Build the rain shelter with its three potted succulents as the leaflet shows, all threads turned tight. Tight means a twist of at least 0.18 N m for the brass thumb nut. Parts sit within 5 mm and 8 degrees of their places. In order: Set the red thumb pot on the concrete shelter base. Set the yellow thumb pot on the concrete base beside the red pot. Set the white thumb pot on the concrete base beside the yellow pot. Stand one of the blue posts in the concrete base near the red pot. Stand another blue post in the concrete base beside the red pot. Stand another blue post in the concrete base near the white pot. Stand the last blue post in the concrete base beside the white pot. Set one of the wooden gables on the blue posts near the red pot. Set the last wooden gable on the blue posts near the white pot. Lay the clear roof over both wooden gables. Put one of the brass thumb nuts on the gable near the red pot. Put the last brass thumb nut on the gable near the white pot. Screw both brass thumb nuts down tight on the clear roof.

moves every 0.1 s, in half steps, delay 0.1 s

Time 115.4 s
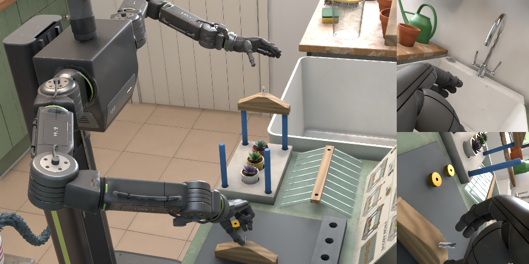C532 R505742508544589484533500594037t512514605i520564605m505564605r492534555l482532550e411678487 L535713680550543425414512450081t513510603i518411604m503410605r489410602l476412586e432680740

R498538499
R498548499
R497546501
R497536501
hold
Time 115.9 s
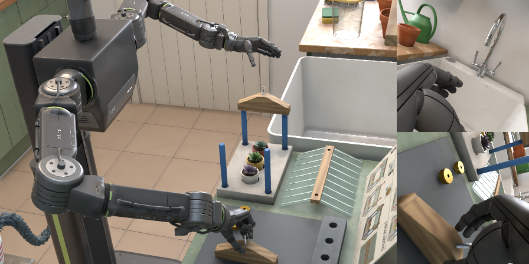C532 R505749508544589484533500594037t512514605i520564605m505564605r492534555l482532550e412681487 L535713680550543425414512450081t513510603i518411604m503410605r489410602l476412586e432680740

hold
hold
hold
R497502501502500501500t500506500i500494500m500494500
R498504499t500511500i500490500m500490500
Rt501505499i500498499m500498499
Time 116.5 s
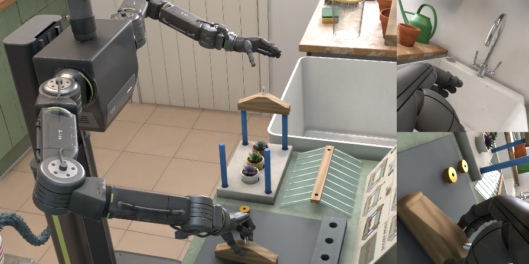C532 R505751508544589484533500594031t512517605i520561605m505561605r492534555l482532550e413682487 L535713680550543425414512450081t513510603i518411604m503410605r489410602l476412586e432680740

Rt501510498i499496499m500496499r500500498l500501499
Rt501513496i499494498m500494497r500500498l501500498
R497500501t501513497m500494498r500500498l501500498
R497486501i500495499r500500498l501500498
R497468501r500500498l501500498
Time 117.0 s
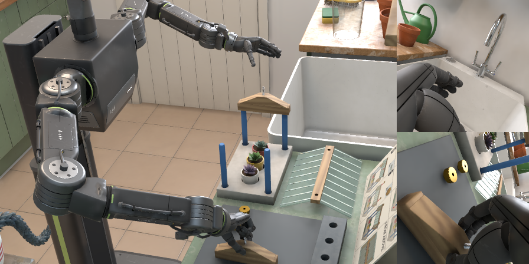C532 R505751508543589485533500594022t512522604i520557605m506557604r492534552l483533548e413682487 L535713680550543425414512450081t513510603i518411604m503410605r489410602l476412586e432680740

R499446502t501510497i500496499m499496499r500500498l500500498
R498428506t501507498i499497499m499497499r500500498l500500498
R500416511t501508498i499496499r500500498l500500498e489468495
R500408520t501509498i499495499m500496499r500500498e488466497
R502406538t501511497m500495499r500501498l500501499e495464502
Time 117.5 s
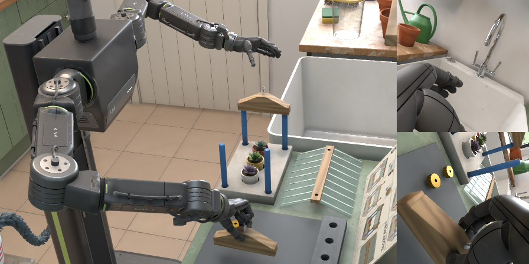C532 R505739509543589485533500594022t513522604i519557605m505557604r492534549l482533545e411679487 L535713680550543425414512450081t513510603i518411604m503410605r489410602l476412586e432680740

R502408557t501512497i500494499l500501499
R505418587m500494498
R506428609i499493499r499501499l500501499
R507438624
R508440631e551462513
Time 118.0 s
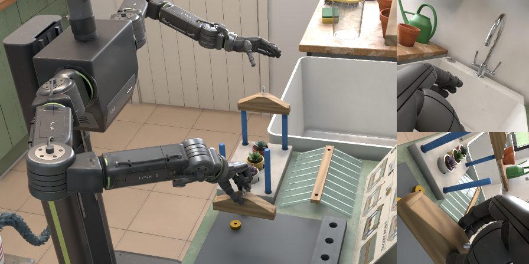C532 R506723524543589484534500594022t513523604i520557605m506557605r492535547l482534543e411673487 L535713680550543425414512450081t513510603i518411604m503410605r489410602l476412586e432680740

R507442633
R505444632501498498500
R505444632
R505444632
R506450626500498500500e581450540
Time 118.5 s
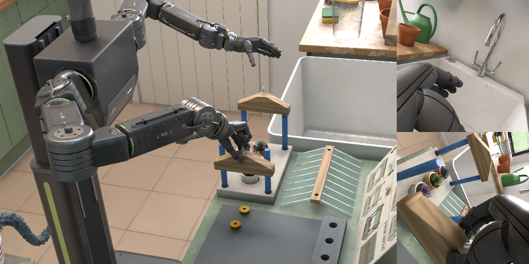C532 R508712550544589484533500594022t513523604i519557605m506557605r491535547l482535543e422665490 L535713680550543424414512450081t513510603i518411604m503410605r489410602l476412586e432680740

R505460617
R503478590
R501498561
hold
hold
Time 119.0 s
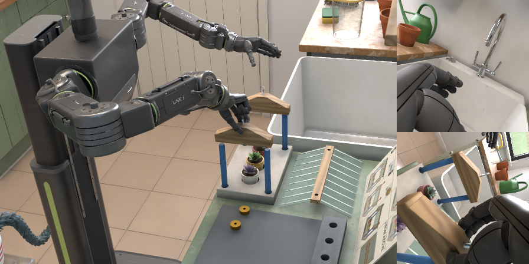C532 R510707570543589484532501595022t513523604i519557605m506557605r491535547l482535543e436657497 L535713680550543424414512450081t513510603i518411604m503410605r489410602l476412586e432680740

hold
hold
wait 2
Rt500512497r500501500l500501500
R496500498
R497500497
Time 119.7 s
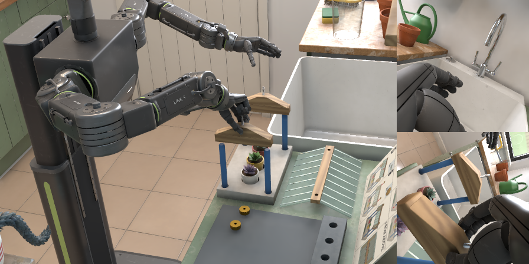C532 R510707570544589485532500595022t513523604i519557605m506557605r491536547l482535543e437657498 L535713680550543424414512450081t513510603i518411604m503410605r489410602l476412586e432680740

hold
hold
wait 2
R498502499501498503500
R498506499504498506500
R498510499504498506500
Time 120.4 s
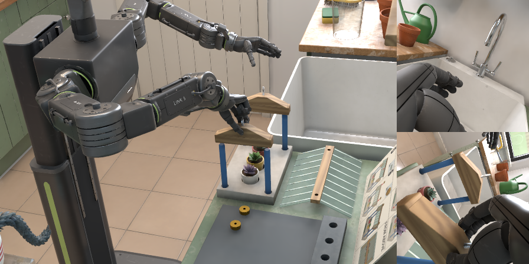C532 R510708570543589485532500595022t512523604i519557605m506557605r491536547l481536543e437657498 L535713680550543424414512450081t513510603i518411604m503410605r489410602l476412586e432680740

R499512497504498506500
R496514498
R496514498501498503500
R496514498
R498514499
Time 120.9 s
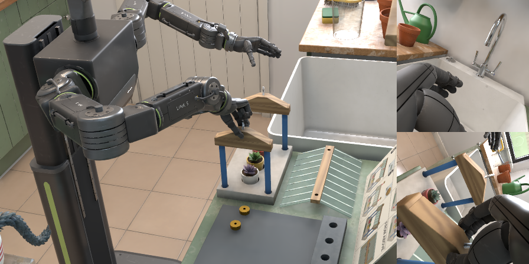C532 R509710570540591487531500595022t512523604i519557605m506557605r491536547l482536543e438659498 L535713680550543424414512450081t513510603i518411604m503410605r489410602l476412586e432680740

R498514499
R498514499
R496512498
R496510498
R496508498
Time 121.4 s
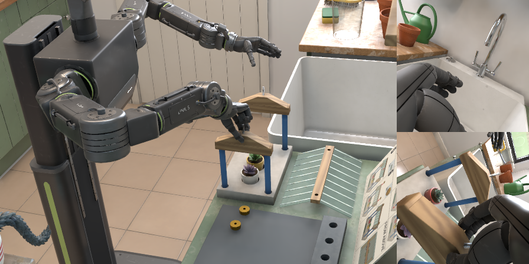C532 R510713570540591488530500595022t512523604i519557605m506557605r491536547l482536543e438661498 L535713680550543424414512450081t513510603i518411604m503410605r489410602l476412586e432680740

hold
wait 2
R498496499t501510498m499495499
Rt500504499i500498499m500498499
Rt500499500i500501500m500501500
R498496499
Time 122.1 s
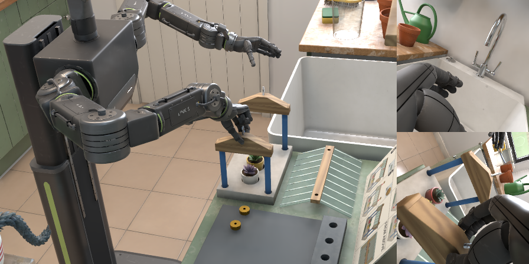C532 R510714570540591488530500595022t512522604i519557605m505557605r491536547l482536543e438661498 L535713680550543424414512450081t513510603i518411604m503410605r489410602l476412586e432680740

R496486498t500499500i500502500m500502500
R496472498t500498500i500503500m500502500e496484500
R496448498t500495500i500505500m500505500e491474501
R497428501t500495500i500505500r500500503l500500502e490466502
R497418501t500496500r500498505l501498504e491466505
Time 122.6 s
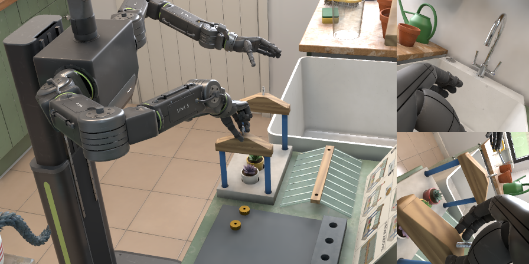C532 R509711570540591488531500595029t512519604i519561605m505561605r491536547l481536543e438659498 L535713680550543424414512450081t513510603i518411604m503410605r489410602l476412586e432680740

R497422501r500499503l501498505e490470502
R498438499m500501500r500499504e494476504
R498456499t501499500r500499504
Rr500499503l500500501
R498488499l500500501
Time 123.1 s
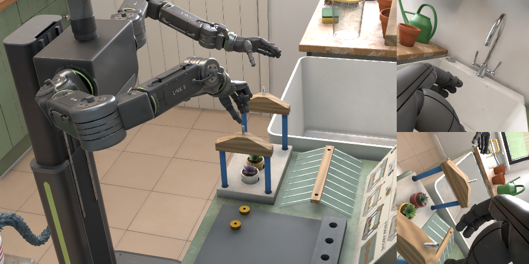C532 R509697570540591488530500595036t512515604i519564605m505564605r491534553l482533548e436654498 L535713680550543424414512450081t513510603i518411604m503410605r489410602l476412586e432680740

Rr500500501
hold
R496498498
Rl500499501
hold
B500500501
B501498510
B504494526
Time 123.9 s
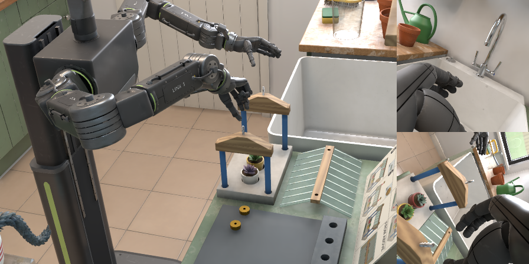C532 R510695570540591488530500595037t513515604i519564605m505564605r492534556l482532550e436653498 L535713680550543425414512450081t513510603i518411604m503410605r489410602l476412586e432680740

B507490545
B509487558
B510486565
B511486565
B509487558
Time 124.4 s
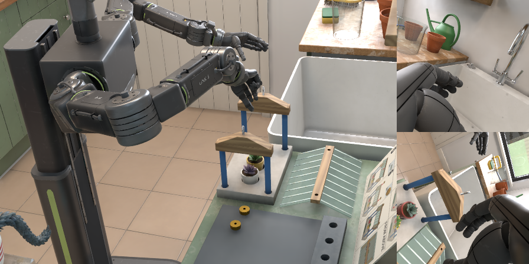C532 R518696582541591494515500599037t513515604i519564605m505564605r492534556l482532550e457653500 L525713695561543433423512437081t513510603i518411604m503410605r489410602l476412586e414680738

B507490545
B504494527
hold
hold
hold
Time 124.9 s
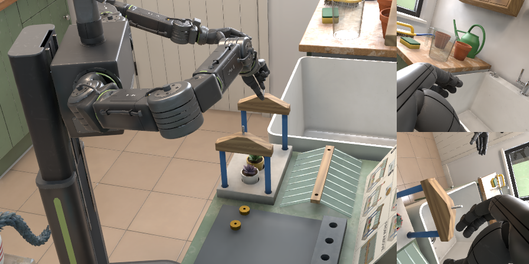C532 R524696594542591500501500600037t513515604i519564605m505564605r492534556l482532550e474653504 L515713707570543442432512427081t513510603i518411604m503410605r489410602l476412586e399680734

hold
hold
hold
Rt500498501i500503501m500497499
Rt500490501i498511501m499486491
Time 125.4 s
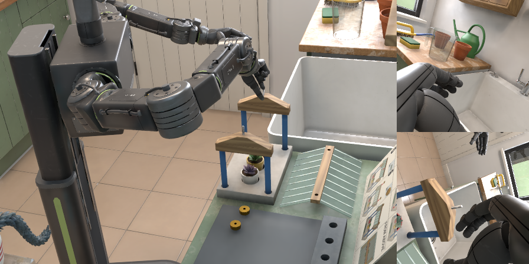C532 R524695594542591500501500600037t513515604i519564605m505564605r492534556l482532550e474653504 L516713707570543442432512427081t513510603i518411604m503410605r489410602l476412586e399680734

Rt500482501i496519500m499475475
Rt500479498i495519498m500477467
Rt500484497i495513497m501489472
Rt500492498m501497482
hold
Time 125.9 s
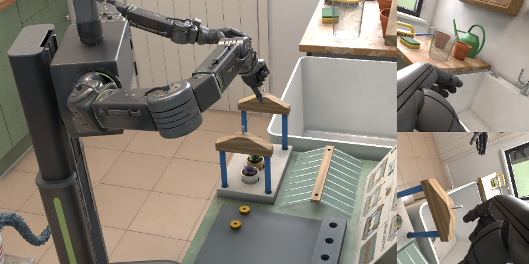C532 R523695594542591500501500600057t513493604i514586605m505537571r492534556l482532550e474653504 L515713707570543442432512427081t513510603i518411604m503410605r489410602l476412586e399680734

hold
hold
R502498496502506501500t500502501i500494502m500500499
R509498495504514502500t500507501i500488496
R518502492505526504500t500510499i500484490
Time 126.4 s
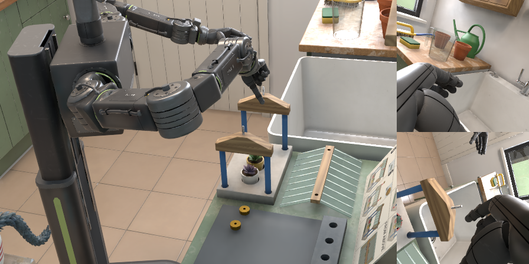C532 R524695594542591500503499600058t513490604i513585605m505537563r492534556l482532550e474653504 L515713707570543442432512427081t513510603i518411604m503410605r489410602l476412586e399680734

R526508489508536506500t500512494i500488487
R531514487510544506500i500491491
R534516486510546506500i501490496
R534518486510548506500t501499491i500497498
R535520484510548506500t500501488i501496499e510496513
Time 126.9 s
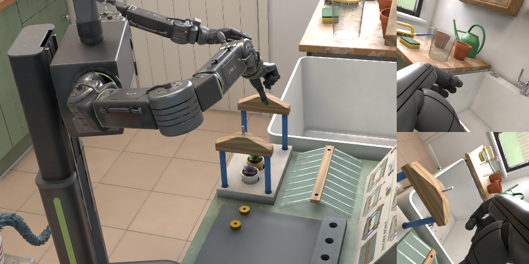C532 R529698592537593494528495596032t513506601i513564592m505537562r492534556l482532550e475652505 L515713707570543442432512427081t513510603i518411604m503410605r489410602l476412586e399680734

R537520485510550506500t500509491i500498500
R537522485510550506500t501511494
R536522487511548505500t500506499
R535524484511548505500t500500499i501496499m500500499r500500499l501500499
R537522485511548505500i500499500m499500500r501500500l501500500
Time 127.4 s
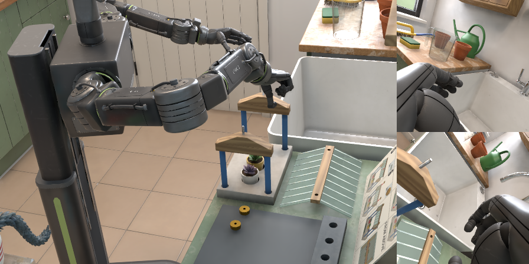C532 R537702589529595490559490580022t513515591i514562591m505537562r492534556l482532550e477653507 L515713707570543442432512427081t513510603i518411604m503410605r489410602l476412586e399680734

R535524484510548506500t501503499m500500501r500500501
R537524485510548506500t500504500m500500501r500500501e520506524
R537524485512550507500i500501500
R537524485510550506500i501498499m500500499r500500499
R535526484510550506500i500501500
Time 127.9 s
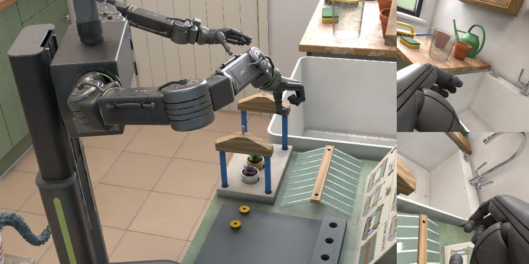C532 R544707586520597489583489555019t513517591i514561591m505537563r492534556l482532550e481655511 L515713707570543442432512427081t513510603i518411604m503410605r489410602l476412586e399680734

R535528484510548506500
R535532484510548506500
R535534484510548506500m500500501
R535538484510548506500
R535542484510548506500e525520534
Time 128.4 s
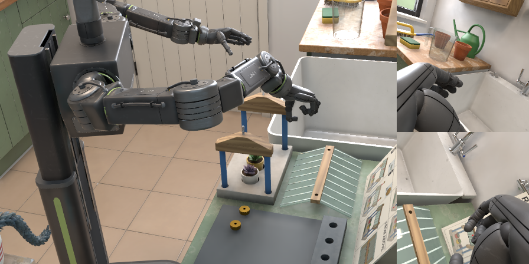C532 R552714583512599491597491524019t513518591i514562591m505537562r492534555l482532550e485658516 L515713707570543442432512427081t513510603i518411604m503410605r489410602l476412586e399680734

R535548484510548506500
R537554483510548506500
R537564485510548506500
R536580482510548506500
R533596483510546506500
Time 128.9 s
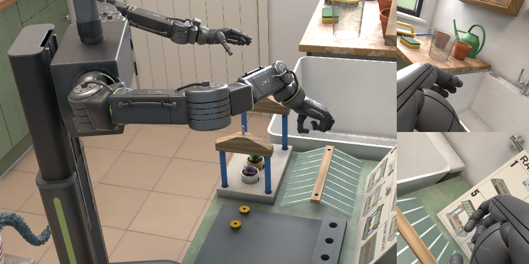C532 R559725581504600495599496491019t513517591i514562591m505537563r492534555l482532550e490664523 L515713707570543442432512427081t513510603i518411604m503410605r489410602l476412586e399680734

R528608486507538503500e523560544
R520608489506530502500
R509592493
R504570495
R499542497
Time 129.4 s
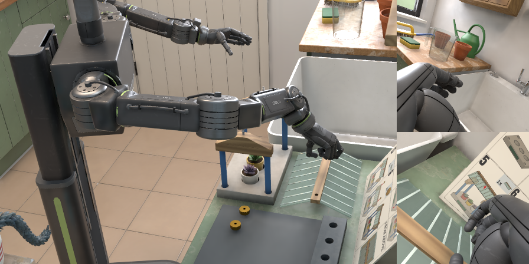C532 R564744579500600499595500468019t513517591i514562591m505537563r492534555l482532550e494675531 L516713707570543442432512427081t513510603i518411604m503410605r489410602l476412586e399680734

hold
hold
hold
hold
R498506499502502501500
R498516499
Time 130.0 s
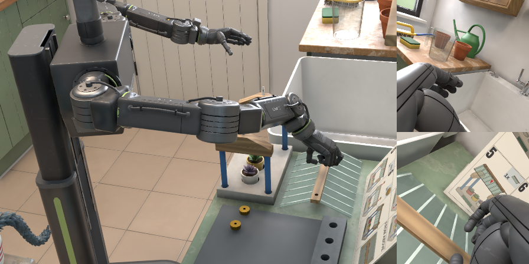C532 R564749579500600500595500468019t513517591i514562591m505537563r492534555l482532550e494678532 L515713707570543442432512427081t513510603i518411604m503410605r489410602l476412586e399680734

R498528499
R498536499
R498534499
R499528497
hold
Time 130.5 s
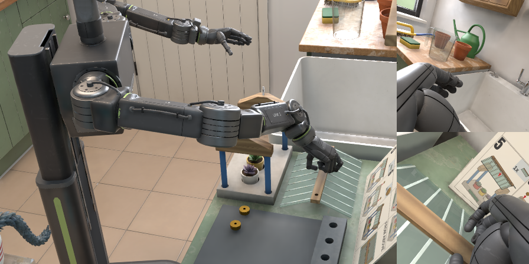C532 R564754579500600500594500467019t513517591i514562591m505537563r492534555l482532550e495681533 L515713707570543442432512427081t513510603i518411604m503410605r489410602l476412586e399680734

hold
hold
R498500499
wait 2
Rt501500500
Rt501503500i500497500
Rt501505500i500495500
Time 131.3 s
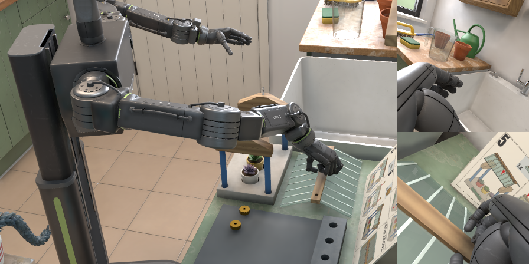C532 R564756579500600500595500467019t513517591i514562591m505537563r492534555l482532550e495683534 L515713707570543442432512427081t513510603i518411604m503410605r489410602l476412586e399680734

hold
Ri501495500
R499500497i500495500
R499500497t500502500
Rt500499500i501495500
Rt500498500i501495500
R496500498t500504499i500497499m500500499
Rt501509497i501494497m500500497r500500498l500500498
